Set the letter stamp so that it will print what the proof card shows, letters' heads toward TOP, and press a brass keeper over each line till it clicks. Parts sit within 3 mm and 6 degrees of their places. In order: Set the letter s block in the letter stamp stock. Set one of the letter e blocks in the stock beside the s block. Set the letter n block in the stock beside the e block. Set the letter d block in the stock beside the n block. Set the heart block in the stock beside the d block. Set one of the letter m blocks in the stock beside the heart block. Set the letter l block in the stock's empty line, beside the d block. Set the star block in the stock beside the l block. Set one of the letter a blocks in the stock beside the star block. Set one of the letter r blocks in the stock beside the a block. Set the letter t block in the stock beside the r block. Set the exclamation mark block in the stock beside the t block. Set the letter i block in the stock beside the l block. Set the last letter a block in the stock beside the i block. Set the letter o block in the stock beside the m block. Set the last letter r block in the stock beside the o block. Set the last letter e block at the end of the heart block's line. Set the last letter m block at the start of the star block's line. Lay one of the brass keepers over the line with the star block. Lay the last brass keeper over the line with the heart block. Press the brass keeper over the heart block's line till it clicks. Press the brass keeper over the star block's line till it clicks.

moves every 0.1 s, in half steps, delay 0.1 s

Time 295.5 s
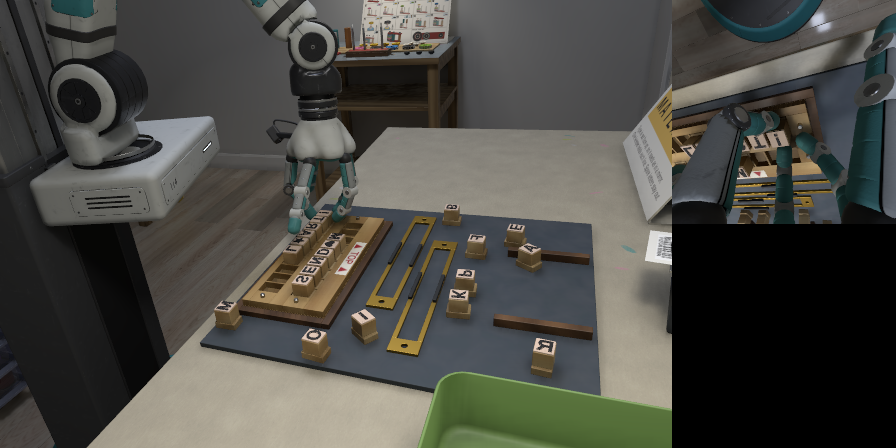C527 R488591447496599487600503497027t500479646i610464632m513517646r487518647l387464629e423453465

R498470497500502500500
R501472482503510500500
R507480462503520500500
R510488436504534499500
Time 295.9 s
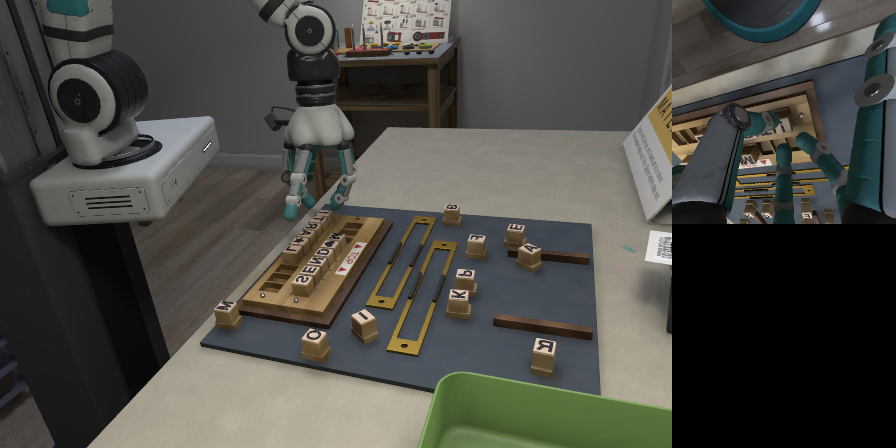C527 R488585446496599488600503494027t500479646i610464632m513517646r487517647l387464629e419452465

R512492412506548498500
R516496394508558497500
R517498382509564496500
R517498378508566494500
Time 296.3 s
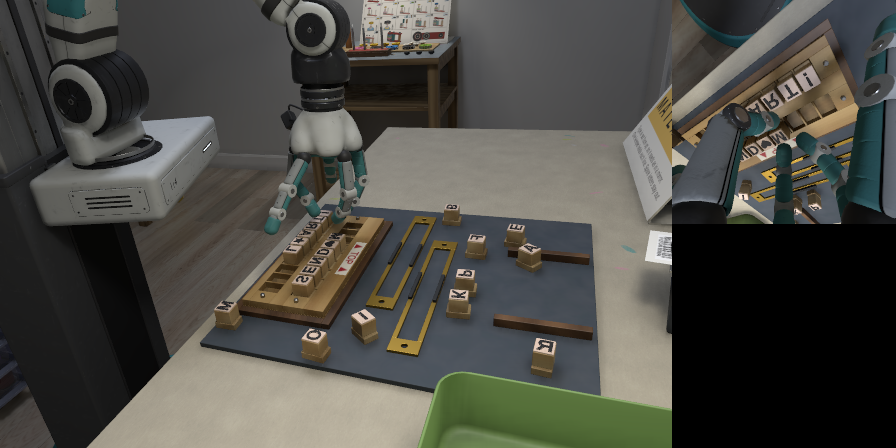C527 R491583429495600494592503461027t500479646i610464632m513517646r487517647l387464629e424453459

R518498377505566494500
R517500378505568494500
R516502381504566492500
R513504390501560492500
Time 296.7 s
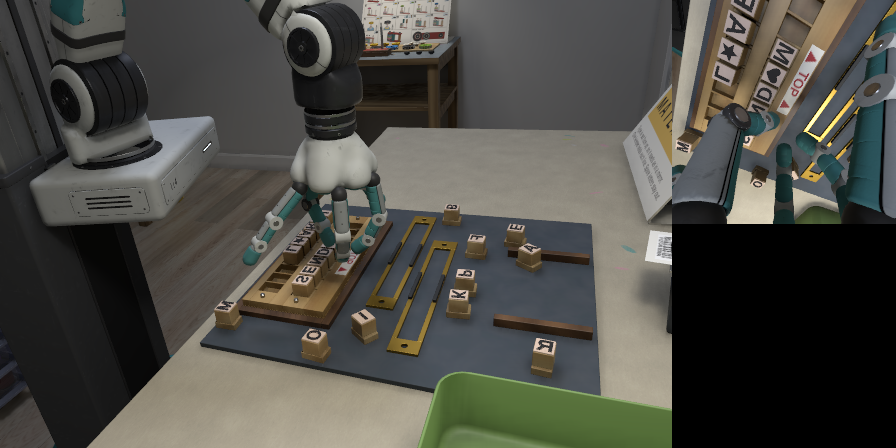C527 R495583402498600503561503421027t500479646i610464632m513517646r487517647l387464629e431458447

R511508404501552492500
R510510430501540494500
R505510454499526496500
R502506479498514497500
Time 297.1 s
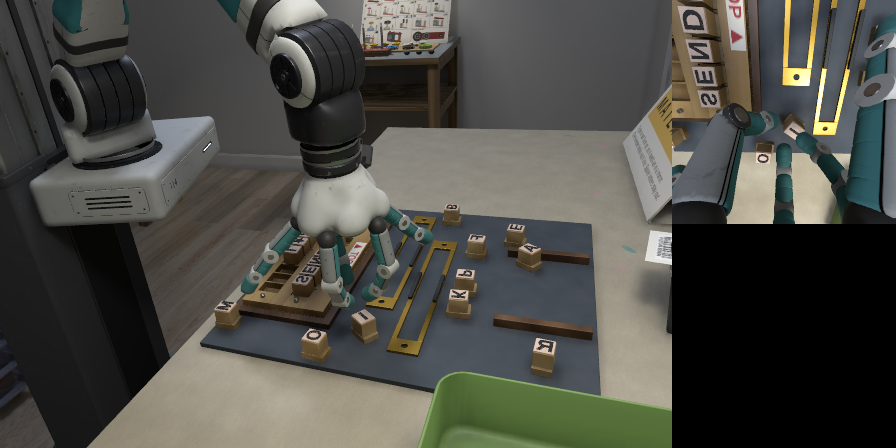C527 R498585382505600505526504404027t500479646i610464632m513517646r487517647l387464629e436463436

hold
hold
R498498501
hold
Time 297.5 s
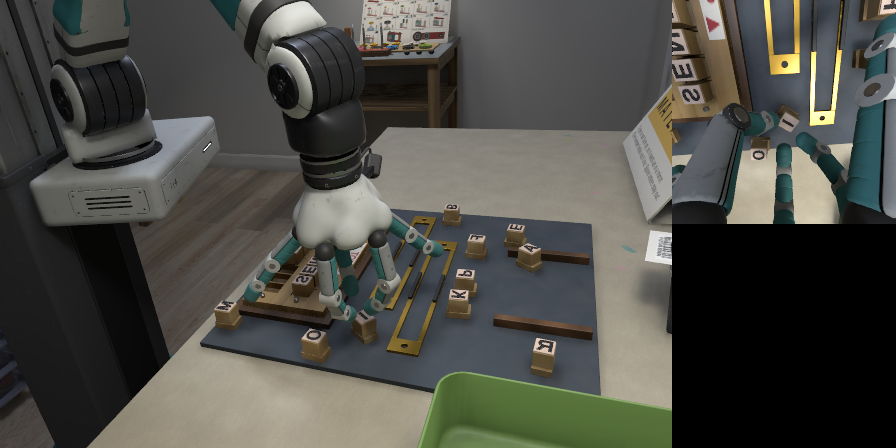C527 R499586379506600504520503402027t500479646i610464632m513517646r487517647l387464629e436464434

R500502500
R502510496
R502518496
R499524498
